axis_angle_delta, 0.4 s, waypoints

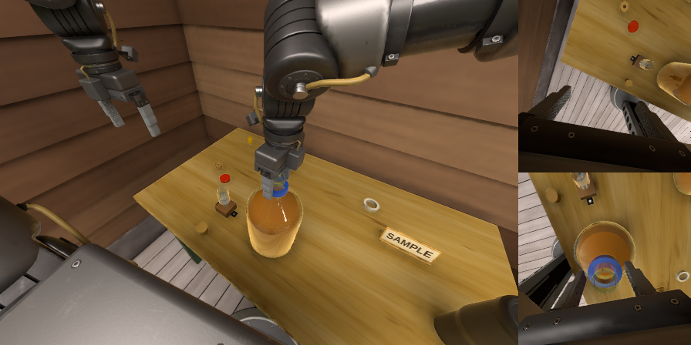R 395 92 1025, 0 0 -100, 97 -26 0, 66. L 369 451 1115, 0 0 -100, 0 -100 0, 110. Base. Camera 126 31 1328, 66 26 -70, 37 -93 0

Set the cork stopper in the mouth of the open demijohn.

right position: 0.0 0.0 6.0; rotation: 0.97 -0.15 -0.20 0.2
left position: 6.7 -0.6 -1.0; rotation: -0.04 -1.00 0.00 5.0; gripper: 5.5
base: 0.0 0.0 0.0
